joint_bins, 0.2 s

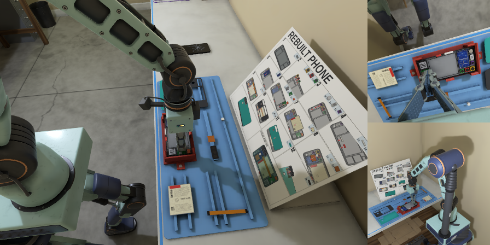R joints -21 14 -8 127 2 39 12, 382 89 39, 0 -1 -100, 0 100 -1, 0. Torso joints 306. Camera 368 -263 578, 4 63 -78, 99 -11 -3

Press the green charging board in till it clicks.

128 128 128 127 128 129 128 0 128
